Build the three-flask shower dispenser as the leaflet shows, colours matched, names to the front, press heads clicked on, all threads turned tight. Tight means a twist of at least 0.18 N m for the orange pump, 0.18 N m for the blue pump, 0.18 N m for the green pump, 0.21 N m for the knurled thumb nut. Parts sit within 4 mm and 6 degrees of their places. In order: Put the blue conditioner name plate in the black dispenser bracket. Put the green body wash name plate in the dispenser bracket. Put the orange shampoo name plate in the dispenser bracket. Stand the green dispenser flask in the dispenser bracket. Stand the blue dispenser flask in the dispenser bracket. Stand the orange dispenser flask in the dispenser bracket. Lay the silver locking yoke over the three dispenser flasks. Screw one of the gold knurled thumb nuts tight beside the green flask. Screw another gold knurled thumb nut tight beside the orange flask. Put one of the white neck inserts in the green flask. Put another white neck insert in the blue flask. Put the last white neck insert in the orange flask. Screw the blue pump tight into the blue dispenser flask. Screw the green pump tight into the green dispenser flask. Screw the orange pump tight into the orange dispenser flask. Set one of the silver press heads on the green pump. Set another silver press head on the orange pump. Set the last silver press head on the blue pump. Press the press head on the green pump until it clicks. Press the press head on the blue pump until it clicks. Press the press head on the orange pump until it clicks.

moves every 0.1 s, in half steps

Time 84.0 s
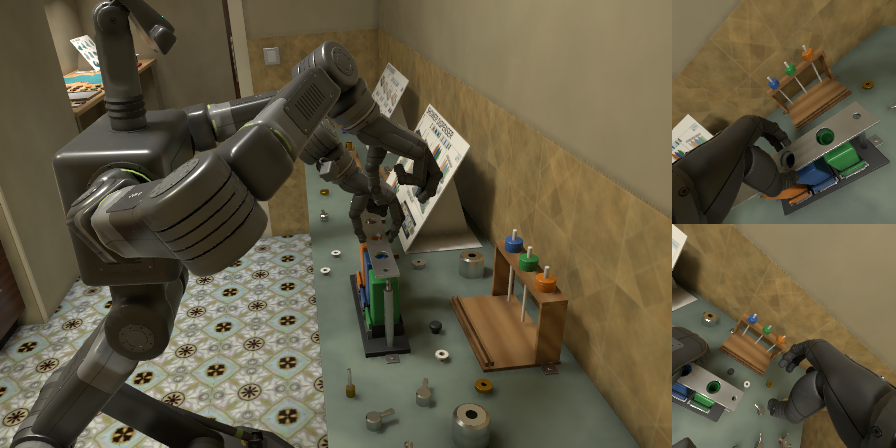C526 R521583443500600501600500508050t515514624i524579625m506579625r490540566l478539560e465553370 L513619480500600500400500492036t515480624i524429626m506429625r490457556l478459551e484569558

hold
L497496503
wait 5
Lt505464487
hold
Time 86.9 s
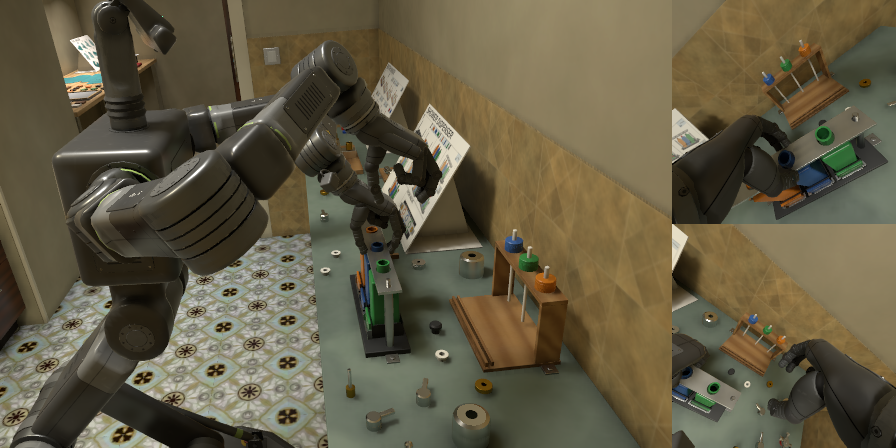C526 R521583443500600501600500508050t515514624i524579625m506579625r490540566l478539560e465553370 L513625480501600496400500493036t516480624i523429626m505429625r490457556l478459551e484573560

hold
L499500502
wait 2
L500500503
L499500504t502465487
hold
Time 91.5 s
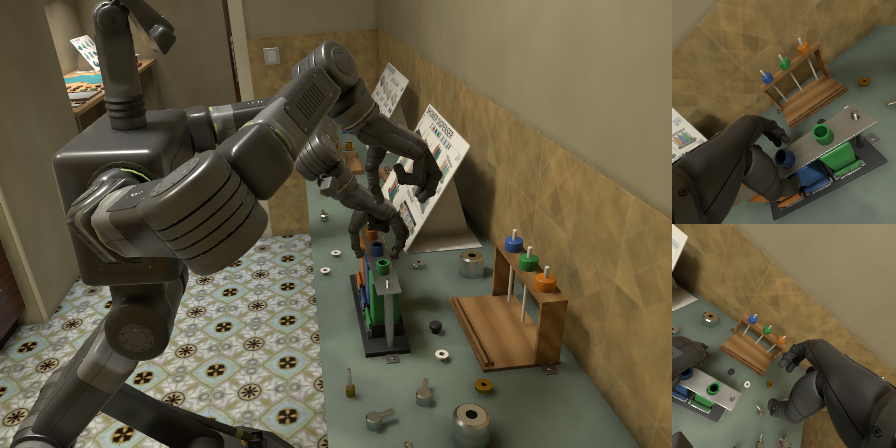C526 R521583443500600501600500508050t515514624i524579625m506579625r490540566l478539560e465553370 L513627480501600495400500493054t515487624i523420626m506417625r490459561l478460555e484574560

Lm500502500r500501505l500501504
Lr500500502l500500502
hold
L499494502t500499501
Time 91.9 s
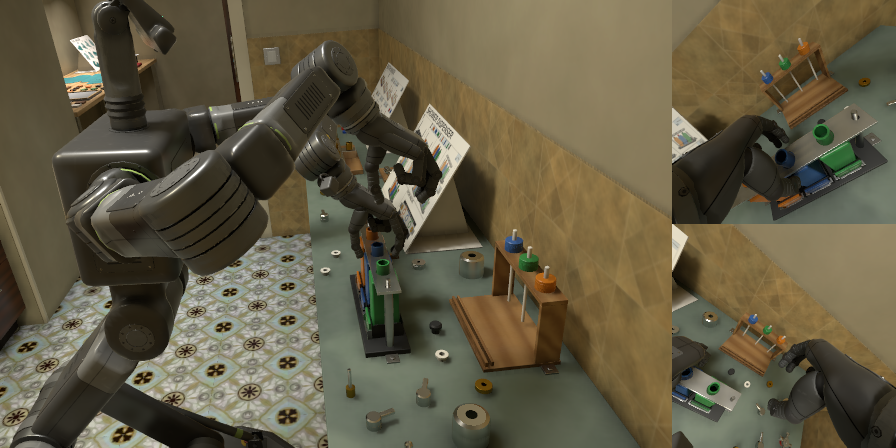C526 R521583443500600501600500508050t515514624i524579625m506579625r490540566l478539560e465553370 L513627480501600495400500493053t515487624i523420626m506419625r490460566l478461559e484574560

L499478502t500493500i500503499m500503499
R499500502 L497458503t500499500i501500500m500501500
R504514495 L496438507500498500500t500491499i500504499m500504499r500500499l501500499
R512530489 L493426518500496500500t500502500i500499500m500500501r500500501l501500500e491456511
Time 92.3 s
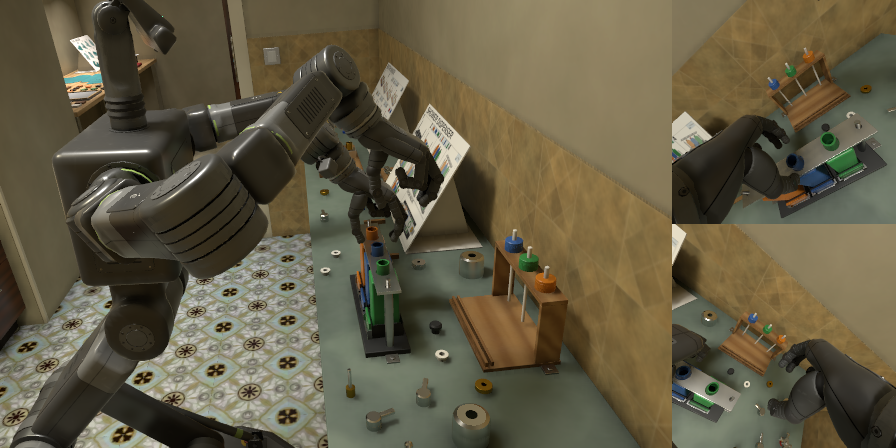C526 R522585442500600500600500508050t515514624i524579625m506579625r490540566l478539560e465554370 L513617481501600495400501492045t515482624i524422625m506422625r490459565l479461559e483570560

R521546484 L489430545500494500500
R526562480 L482442576500490500500r500500501l500500501
R532576477 L477474598502486501500m500499500
R537584473 L477500605502486501500
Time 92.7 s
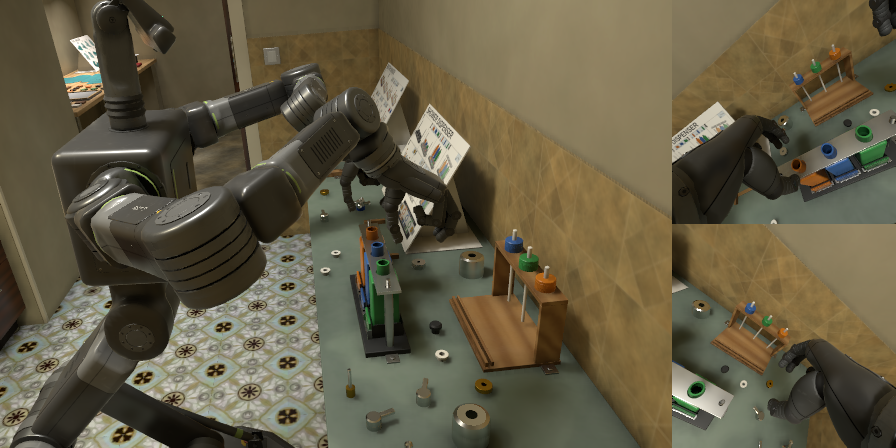C526 R528600437500600500600500508050t515514624i524579625m506579625r490540566l478539560e465561367 L510608497501600496401501484050t515485624i523421625m506421626r490460566l479461560e478564572

R538586469 L475516606502486501500e455508587
R539588468 L477522605500484500500
R538588469e498532493 L477526605502484501500
R538586469 L477526605502484501500
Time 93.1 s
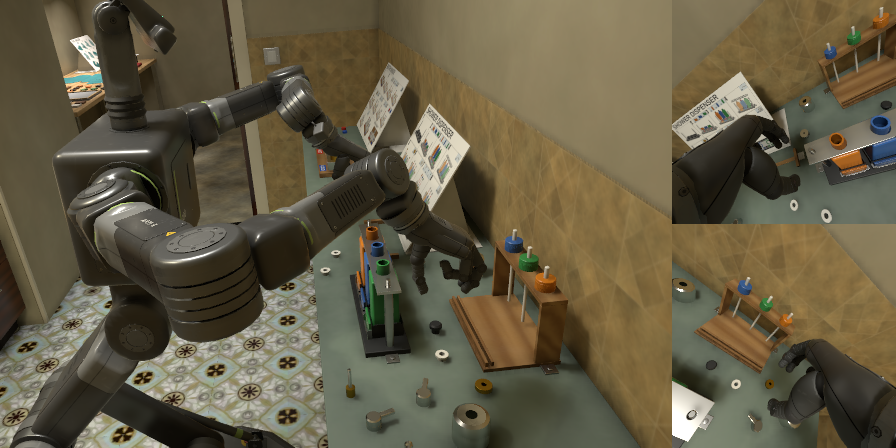C526 R536617431500600501600500508050t515514624i524579625m506579625r490540566l478539560e464569365 L506613517501600496403500474050t515485624i523421625m506420626r490460566l479461560e467568591

R538586469 L477524605503484500500
R538588469 L475526606502486501500
R537582471 L477526605502486501500
R533576472 L477526605502484501500e410514560
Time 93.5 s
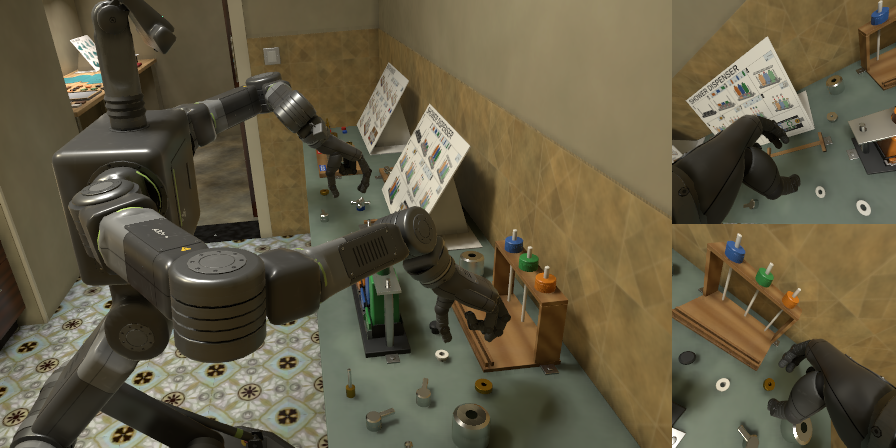C526 R546639423500600500600500508050t515514624i524579625m506579625r490540566l478539560e466577365 L500619543501600497407500462050t515485624i523421625m506420626r490460566l479461560e450573607

R527564476 L475524603502484501500
R521550481 L475522603501484498500
R513534487 L475526603501484498500
R509520492 L477524605502484501500
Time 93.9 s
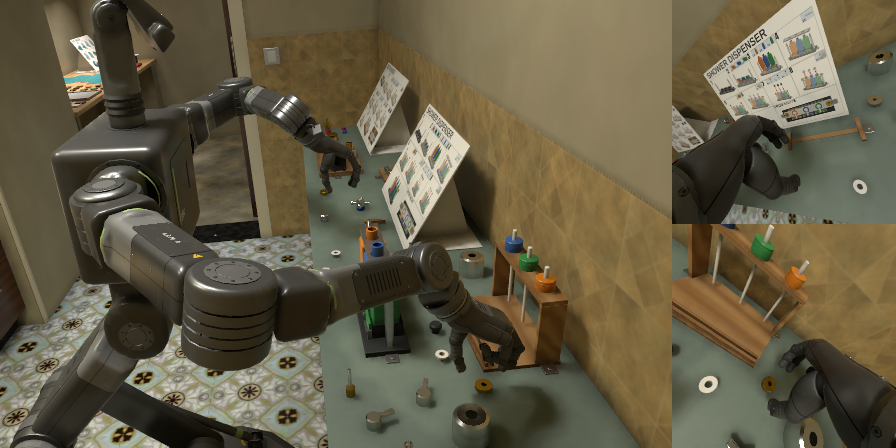C526 R550649420500600500600500508050t515514624i524579625m506579625r490540566l478539560e467581367 L496625565502600498413500451050t515485624i523421625m506420626r490460566l479461560e429577618

R503508497 L478524603502486501500
L478524603500486500500
L477524605500484500500
L477524605503484500500
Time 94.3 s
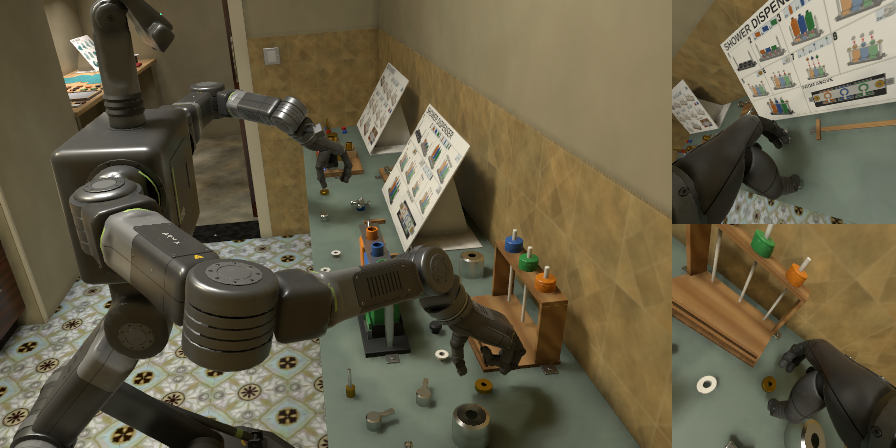C526 R551650420500600500600500508050t515514624i524579625m506579625r490540566l478539560e468581367 L492630586501600498418500443050t515485624i523421625m506420626r490460566l479461560e408579622

L476524602503484500500
R501498498 L478524600502484501500e437506495
Re502496501 L478524600502486501500e445508494
L479524602500486500500e454506493
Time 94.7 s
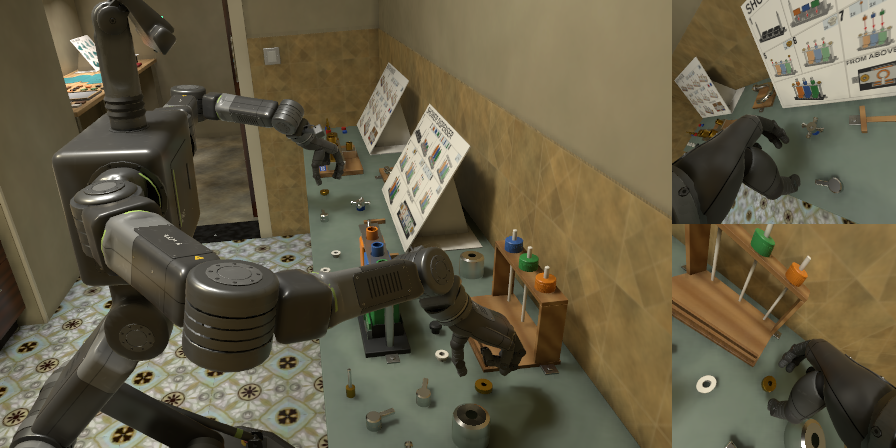C526 R551649419500600500600500508050t515514624i524579625m506579625r490540566l478539560e468581367 L486636611501600499425500433050t515485624i523421625m506420626r490460566l479461560e394580621

L478522603501484498500
L476528602502484501500
L480526594502486501500
L482526589502490501500
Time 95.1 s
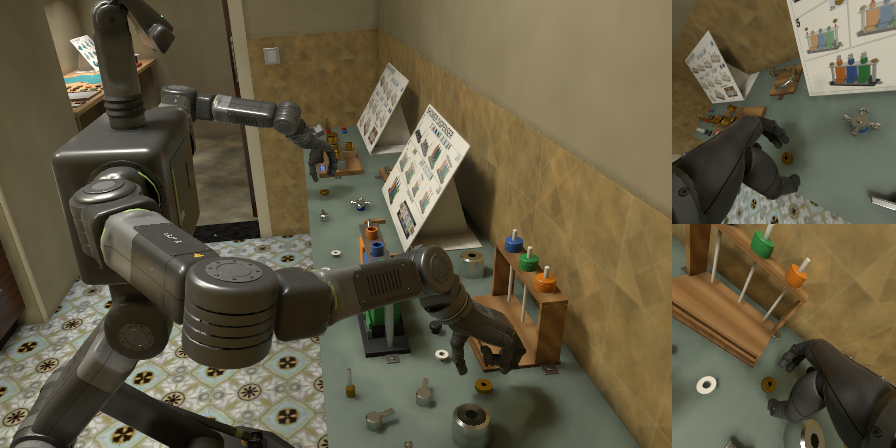C526 R551649420500600500600500508050t515514624i524579625m506579625r490540566l478539560e468581367 L482643633500600499433499426050t515485624i523421625m506420626r490460566l479461560e387580620

L483528571501494498500
L488528550501496498500
L494524529
L498518512
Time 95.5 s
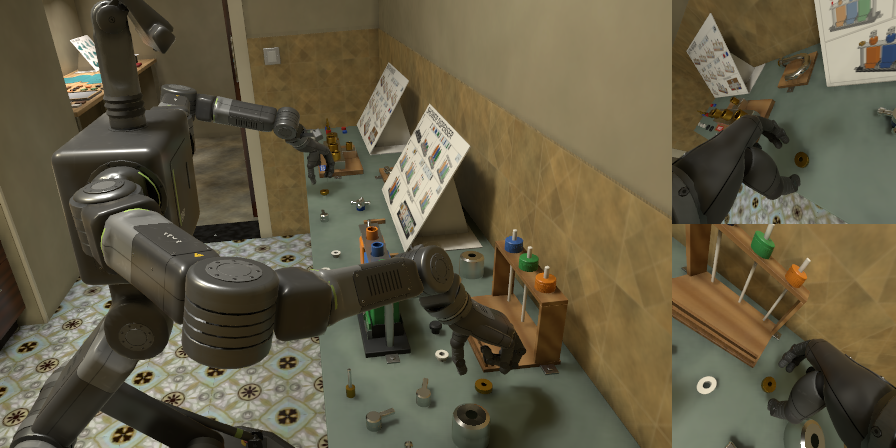C526 R551649420500600500600500508050t515514624i524579625m506579625r490540566l478539560e468581367 L480649643501600500435500424050t515485624i523421625m506420626r490460566l479461560e387579620

L499510502
hold
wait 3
R500500497
R501500496 L503496497
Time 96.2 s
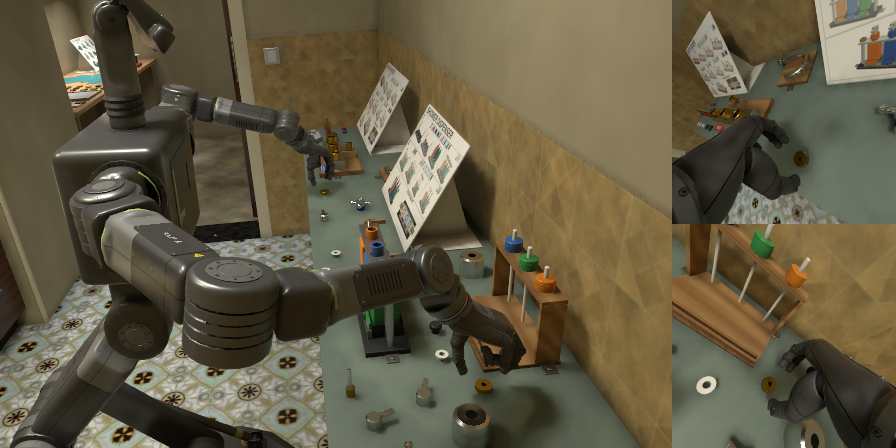C526 R551649420500600500600500508050t515514624i524579625m506579625r490540566l478539560e468581367 L480650643501600500435500424050t515485624i523421625m506420626r490460566l479461560e387579620

L504496495
hold
hold
hold
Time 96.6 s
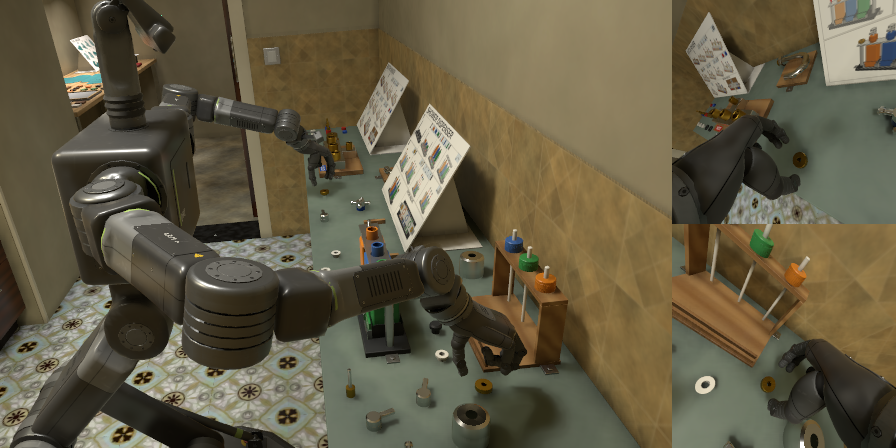C526 R551649419500600500600500508050t515514624i524579625m506579625r490540566l478539560e468581367 L480649642501600500435500424050t515485624i523421625m506420626r490460566l479461560e387579620

R503526503500498500500t500505500i500496500m500496500
R505552507t500506500i500495500m500495500
R503550505
R502532501500500500500t500504500i500495500m500495500
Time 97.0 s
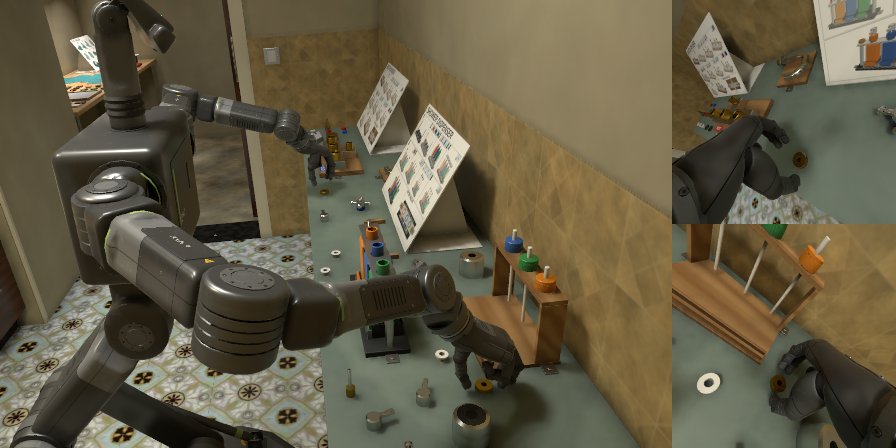C526 R552658420500600500600500509041t515519624i524575625m506575625r490540566l478539560e470584369 L480650642501600500435500424050t515485624i523421625m506420626r490460566l479461560e387579620

R498514499t500503500i500495500m500495500
R498504499t500503500
Rt500503500i500495500m500495500
Rt500504500i500496500m500496500
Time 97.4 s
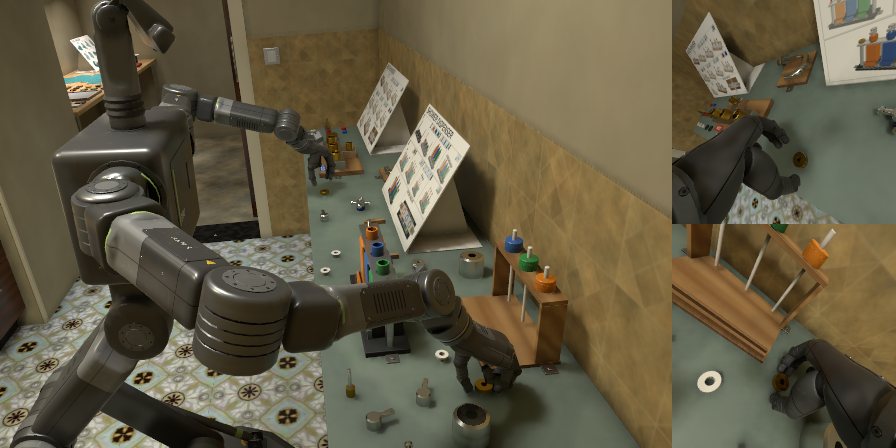C526 R551660420500600500600500509032t515523624i524570625m506570625r490540566l478539560e470585369 L480649642501600500435500424050t515485624i523421625m506420626r490460566l479461560e387579620

Ri500496500m500496500
Rt500504500i500495500m500495500
Rt500504500
Rt500504500i500495500m500495500
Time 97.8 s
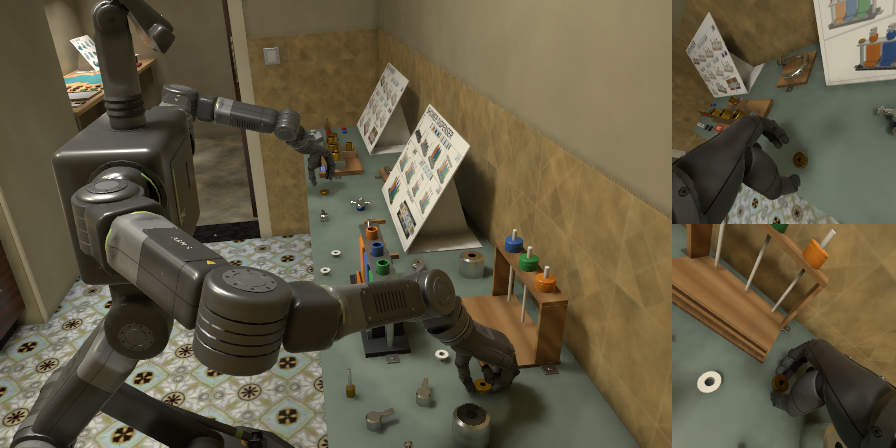C526 R552659420500600500600500509023t515526624i524564625m506565625r490540566l478539560e470585369 L480650642501600500435500424050t515485624i523421625m506420626r490460566l479461560e387579620

Rt500499500i500495500m500501500
Rt500504499i500498499m500498499
Rt501512497i499497498m500495498r500500497l501500498
Rt501518495i499495498m499493497
